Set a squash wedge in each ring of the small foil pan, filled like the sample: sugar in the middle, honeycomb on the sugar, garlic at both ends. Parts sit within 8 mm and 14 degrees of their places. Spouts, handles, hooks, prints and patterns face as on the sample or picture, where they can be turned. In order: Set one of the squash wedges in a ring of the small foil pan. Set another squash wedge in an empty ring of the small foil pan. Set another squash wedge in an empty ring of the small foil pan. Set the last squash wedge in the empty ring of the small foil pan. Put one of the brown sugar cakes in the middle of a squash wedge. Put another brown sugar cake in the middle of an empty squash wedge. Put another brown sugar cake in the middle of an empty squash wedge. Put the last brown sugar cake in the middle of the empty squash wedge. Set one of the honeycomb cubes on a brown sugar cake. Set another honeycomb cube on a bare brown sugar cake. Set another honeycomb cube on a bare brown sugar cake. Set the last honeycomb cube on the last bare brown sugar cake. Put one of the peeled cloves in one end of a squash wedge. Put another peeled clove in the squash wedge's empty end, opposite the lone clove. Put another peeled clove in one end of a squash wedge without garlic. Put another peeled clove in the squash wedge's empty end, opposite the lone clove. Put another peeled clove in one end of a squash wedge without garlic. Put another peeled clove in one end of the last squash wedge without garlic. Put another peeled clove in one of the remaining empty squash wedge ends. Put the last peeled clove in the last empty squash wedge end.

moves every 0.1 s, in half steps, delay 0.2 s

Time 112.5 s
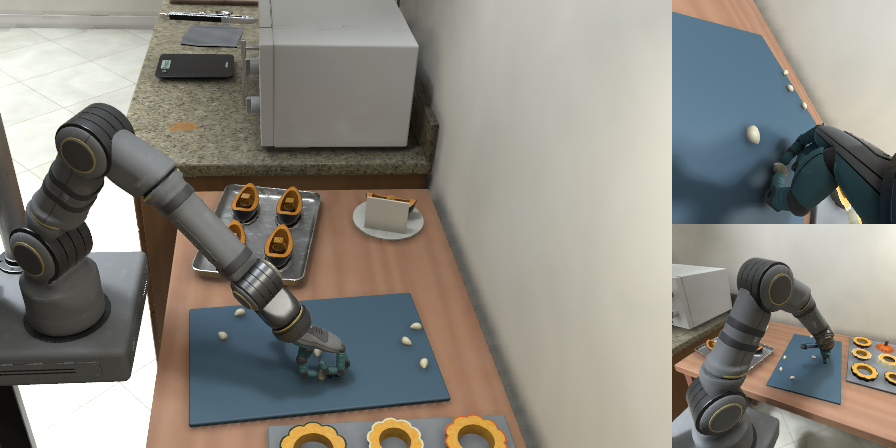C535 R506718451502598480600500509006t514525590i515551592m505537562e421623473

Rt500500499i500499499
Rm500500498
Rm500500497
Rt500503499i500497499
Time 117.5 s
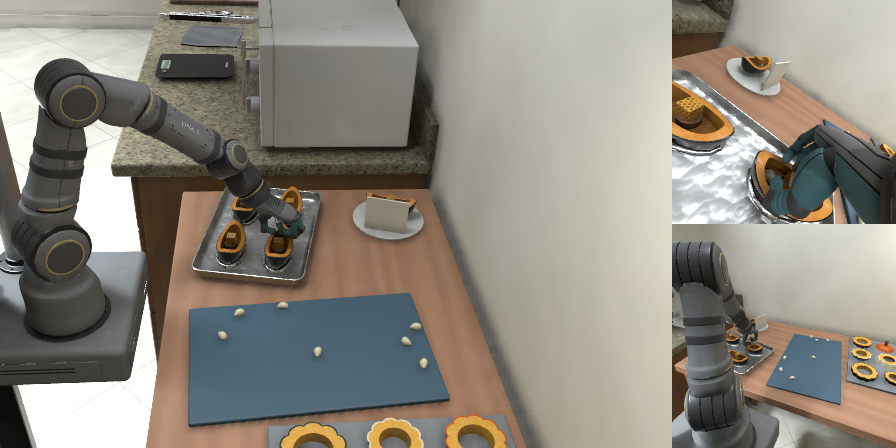C535 R484710538497599516598506482012t515521590i514555592m505537560e405616498

R564480422496502498500
R573492408494502498500
R575496406
R577498404494502498500
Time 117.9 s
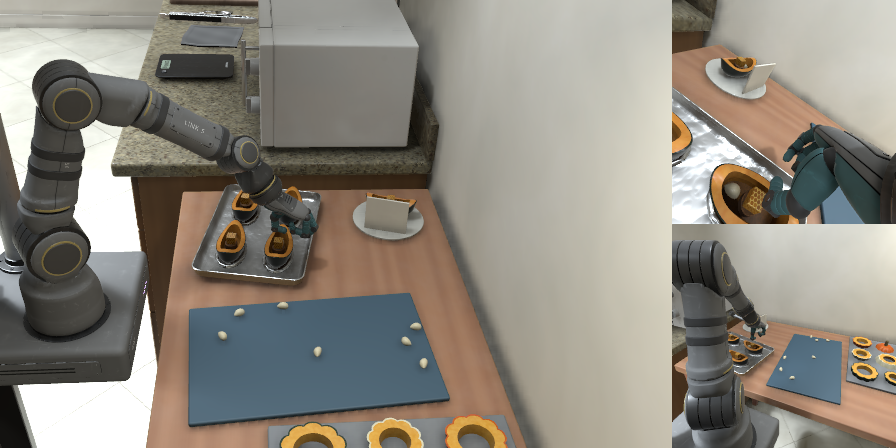C535 R491704529497599514598505481014t514521590i514558592m505537562e406616495

R577500404
R575500406494502498500
R575500406
R575500406494502498500
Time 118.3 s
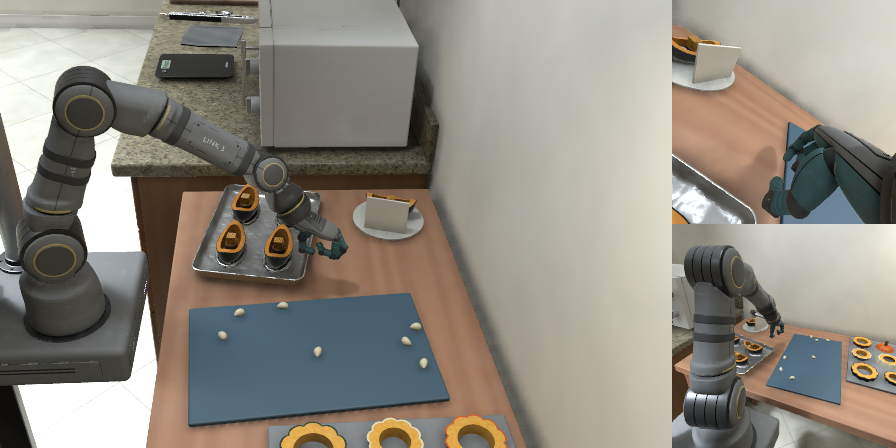C535 R506703511498599510598504479014t514521590i514558592m505537562e413618494

R575500406494502498500
R575500406494502498500
R575498406496502498500
R573500404496502498500
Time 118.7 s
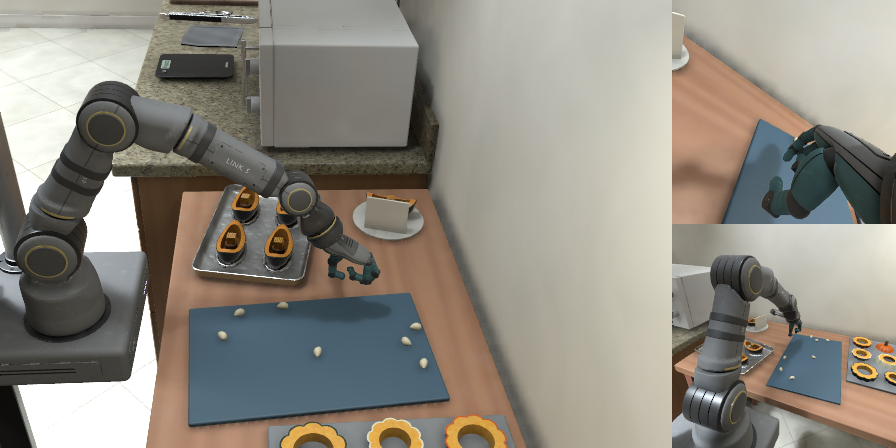C535 R520704494498600507597503478014t514521590i514558592m505537562e423623490

R573500406494502498500
R575504408
R573508410494502498500
R564518418
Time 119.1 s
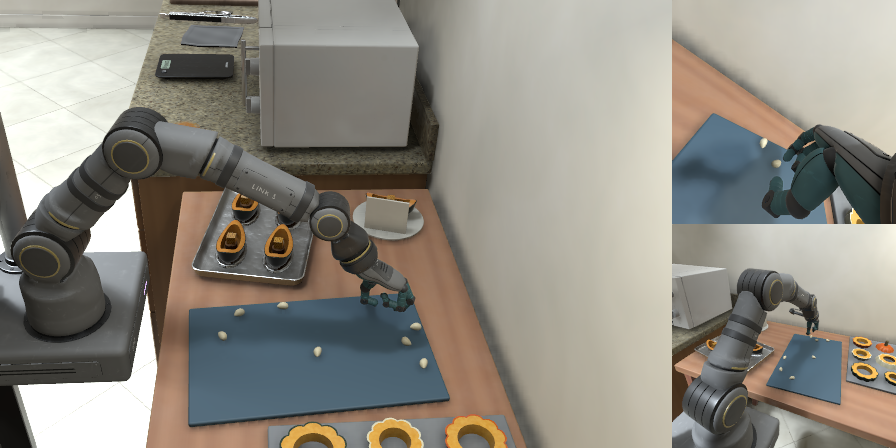C535 R534704476499600504597502477014t514521590i514558592m505537562e434630483

R553526435496500496500
R536528456
R523526473498500498500
R511518487
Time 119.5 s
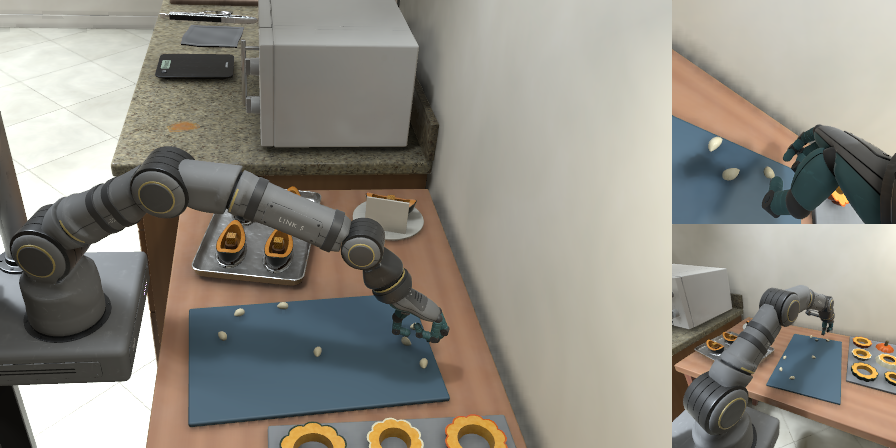C535 R546707461499600501597501476014t514521590i514558592m505537562e444643477

R506510496
R502504498
hold
R500500500
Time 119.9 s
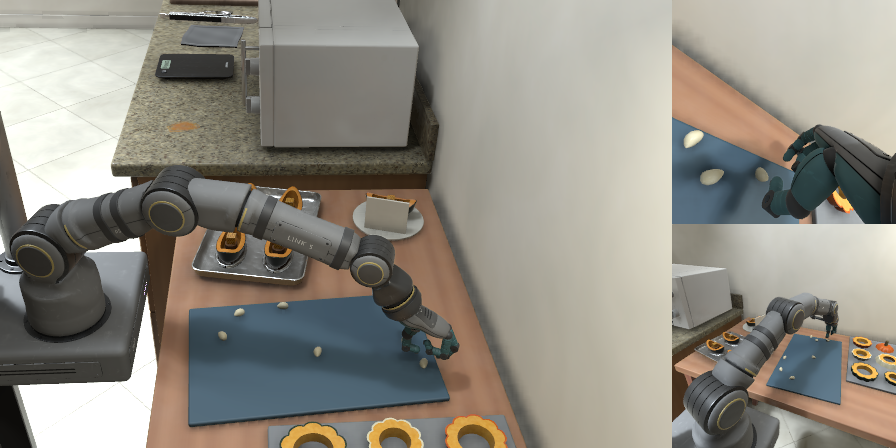C535 R549711458500600500597501476014t514521590i514558592m505537562e447648475

hold
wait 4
R498498500
hold
hold
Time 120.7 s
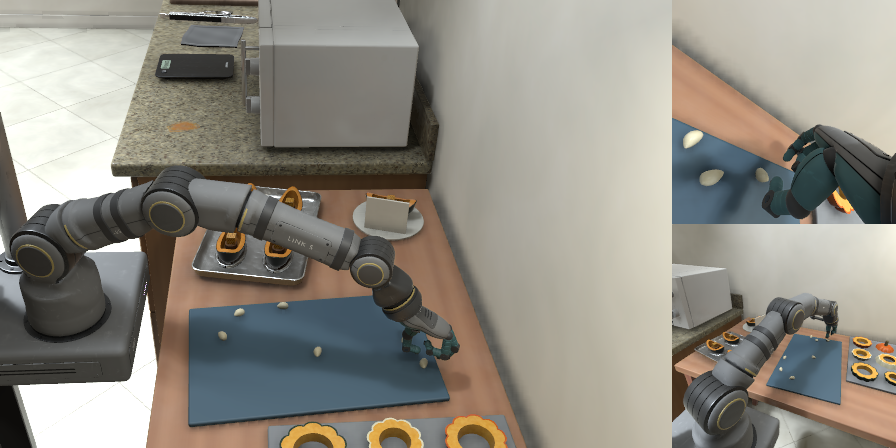C535 R549711458500600500597500476014t514521590i514558592m505537562e447649475

hold
R500510504
R500520508500498500500
R501530510
R502532508500496500500t500503500i500497500
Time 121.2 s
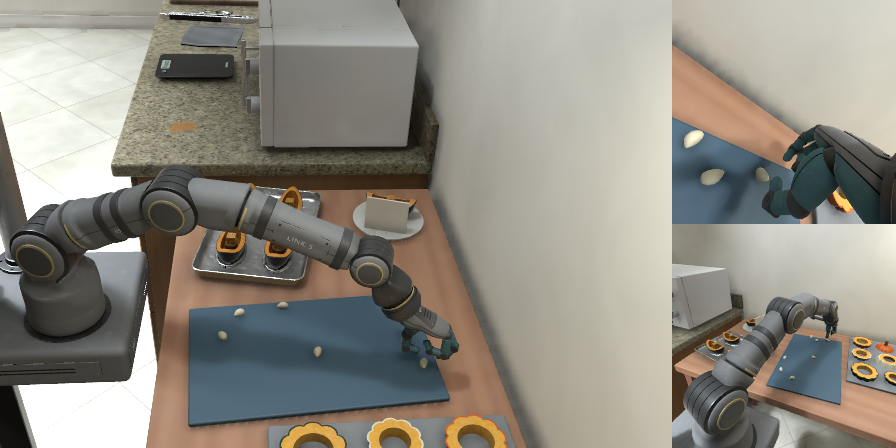C535 R549711458500600500597500476014t514521590i514558592m505537562e447648475

R500530504t500505500i500495500
R500522500i500495500
R500512500i501494500
R500506500t500502500i501494500
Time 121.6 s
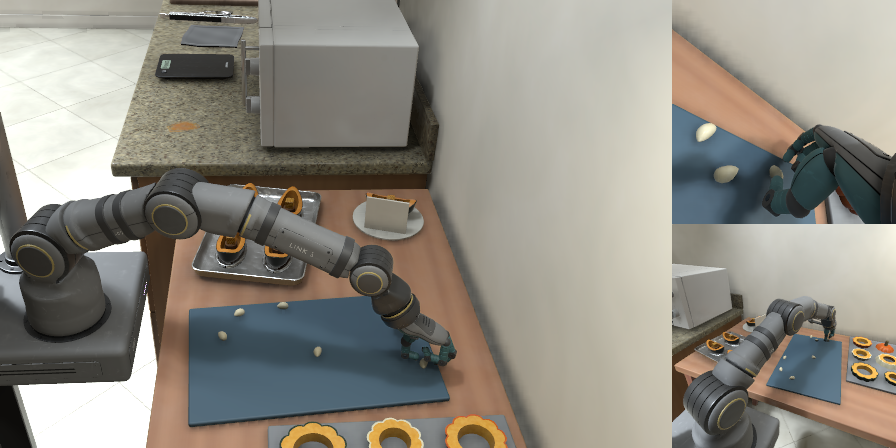C535 R549717460500600500598500478011t515522591i514556592m505537562e448650475

Ri501494500
Rt500502500i500494500
Rt500498499i500499499
Rt500500499i500499499m500500499
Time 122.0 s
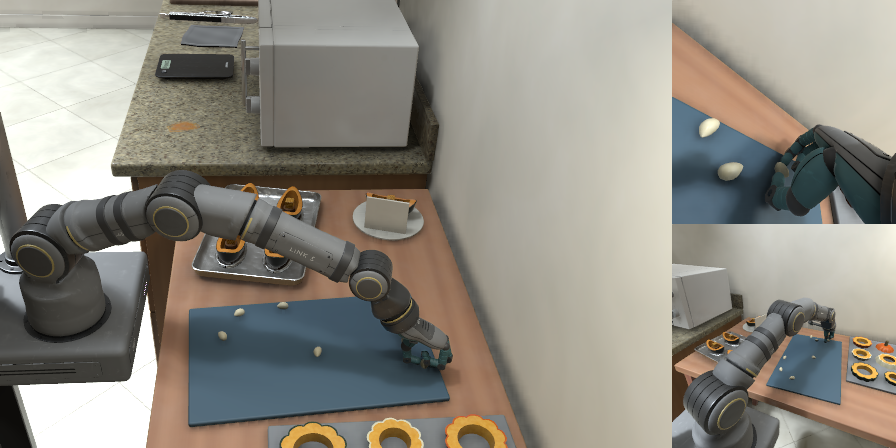C535 R549719460500600500598500478005t515526591i515549592m505537562e449651475

Rm500500497
Rt500503499i500498499
Rm500500497
R500496500
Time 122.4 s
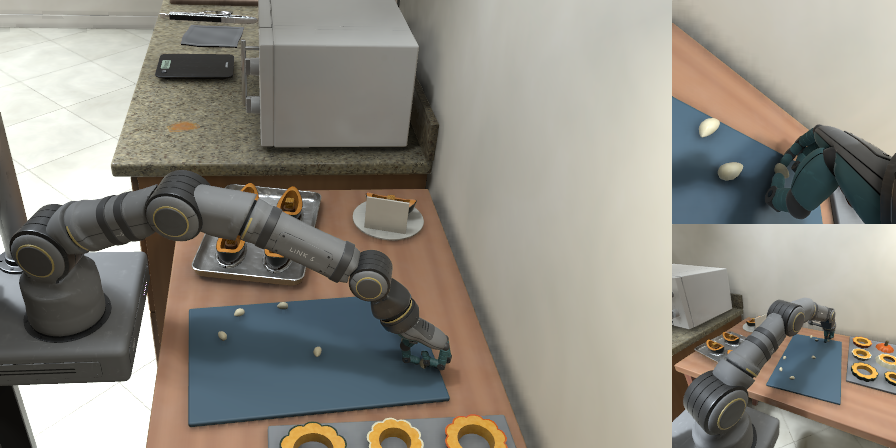C535 R549719460500600500598500478005t514525590i515548592m506537561e449651475

R500486500
R500472500
R494452504496500500500
R485436515494500498500
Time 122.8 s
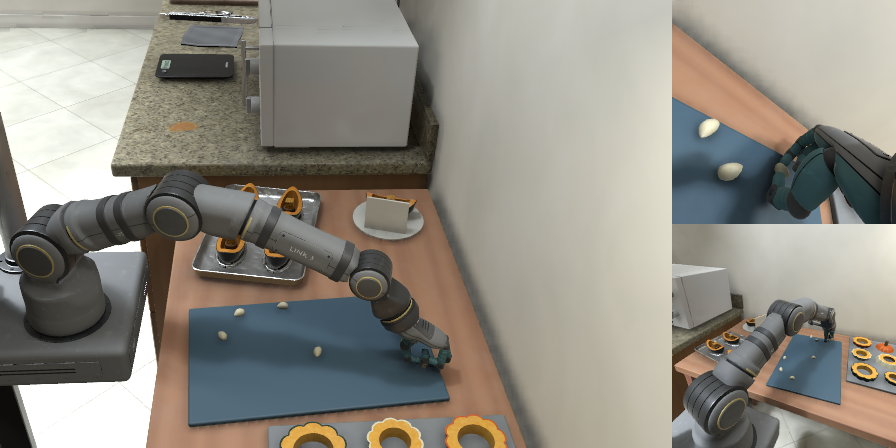C535 R549718460500600500598500478003t514526590i515548592m506537559e448650475

R462434540490500499500
R437444563488500499500
R418464583486500499500
R411484589488500499500
